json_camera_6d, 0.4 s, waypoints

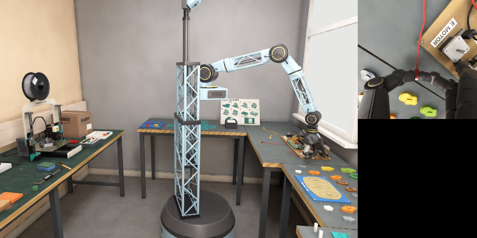R 882 256 1632, 9 96 26, 86 -21 47, 5, tips 0 -16 157, 30 96 176, 0 12 160, -30 95 176. Base. Camera 635, 0 -98 -21
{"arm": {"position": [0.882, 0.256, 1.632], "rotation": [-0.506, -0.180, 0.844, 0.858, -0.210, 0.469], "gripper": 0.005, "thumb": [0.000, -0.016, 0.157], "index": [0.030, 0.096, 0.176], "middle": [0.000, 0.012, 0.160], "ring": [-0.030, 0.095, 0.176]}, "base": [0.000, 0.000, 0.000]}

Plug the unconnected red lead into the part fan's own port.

{"arm": {"position": [0.853, 0.120, 1.633], "rotation": [-0.379, -0.316, 0.870, 0.902, -0.336, 0.271], "gripper": 0.000, "thumb": [0.000, -0.008, 0.153], "index": [0.030, 0.096, 0.176], "middle": [0.000, 0.001, 0.154], "ring": [-0.030, 0.096, 0.176]}, "base": [0.000, 0.000, 0.000]}
